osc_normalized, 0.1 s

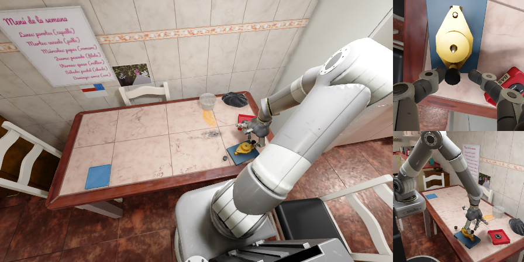R 398 -311 113, 0 0 -100, 99 12 0, 37, tips 0 -34 177, 30 124 157, 0 27 178, -30 122 159. Base. Camera 9 137 902, 56 -15 -82, -27 -96 0

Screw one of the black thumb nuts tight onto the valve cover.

[0.001, 0.030, 0.000, 0.000, 0.000, 0.000, 0.72, 0.000, 0.004, -0.006, 0.000, 0.000, 0.000, 0.000, 0.000, 0.000, 0.000, 0.000, 0.000, 0.000, 0.000, 0.000]
